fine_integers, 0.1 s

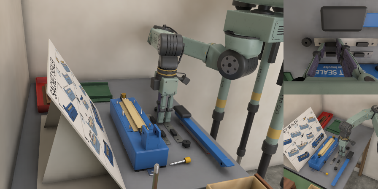R 516 -29 785, 0 0 -100, 19 98 0, 31. Base. Camera 986 619 1201, -47 -79 -40, -87 48 7
51620,-2917,78534,-3054,-31242,74,3108,0,0,0

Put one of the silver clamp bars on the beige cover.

51620,-2917,78534,-3050,-31240,70,2127,3,-1,0
